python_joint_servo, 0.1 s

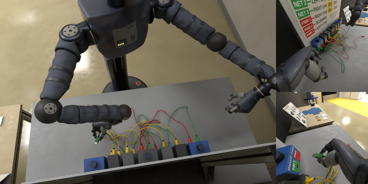R joints 91 41 -123 112 73 -108 -125, 430 -341 181, 44 -48 -76, -80 -59 -9, 4, tips 15 34 125, 16 60 126, 7 45 64, -10 43 57, -22 41 52. L joints 73 30 -35 34 89 -103 -47, 620 291 297, -41 -25 -88, -52 86 0, 16, tips 17 -25 106, 17 -69 107, 7 -44 74, -10 -40 66, -22 -40 59. Torso joints 853. Base. Camera 666 -243 1108, -35 21 -91, 49 87 1
right.servo_j([1.594, 0.707, -2.153, 1.956, 1.277, -1.891, -2.190])
right.gripper.move(0.004)
right.move_thumb(0.015, 0.034, 0.125)
right.move_index(0.016, 0.060, 0.126)
right.move_middle(0.007, 0.045, 0.064)
right.move_ring(-0.010, 0.043, 0.057)
right.move_little(-0.022, 0.041, 0.052)
left.servo_j([1.266, 0.524, -0.616, 0.598, 1.560, -1.802, -0.821])
left.gripper.move(0.016)
left.move_thumb(0.017, -0.025, 0.106)
left.move_index(0.017, -0.069, 0.107)
left.move_middle(0.007, -0.044, 0.074)
left.move_ring(-0.010, -0.040, 0.066)
left.move_little(-0.022, -0.040, 0.059)
torso.move(0.853)
base.move(0.000, 0.000, 0.000)

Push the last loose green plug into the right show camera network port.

right.servo_j([1.619, 0.699, -2.208, 2.019, 1.165, -1.903, -2.242])
right.gripper.move(0.000)
right.move_thumb(0.016, 0.043, 0.122)
right.move_index(0.017, 0.052, 0.123)
right.move_ring(-0.010, 0.042, 0.057)
right.move_little(-0.021, 0.041, 0.052)
left.servo_j([1.267, 0.523, -0.616, 0.597, 1.560, -1.802, -0.822])
left.move_index(0.017, -0.068, 0.107)
left.move_little(-0.021, -0.040, 0.058)
